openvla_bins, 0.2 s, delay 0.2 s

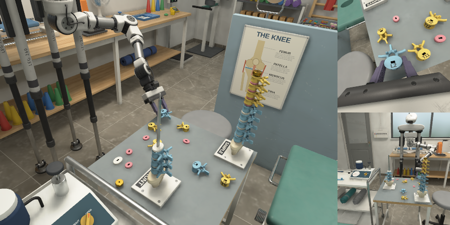R -31 -1 1150, 45 89 3, -71 37 -60, 45. Base. Camera 1407, 5 -83 -56

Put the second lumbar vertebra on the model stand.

131 119 92 127 126 126 90 128 128 128
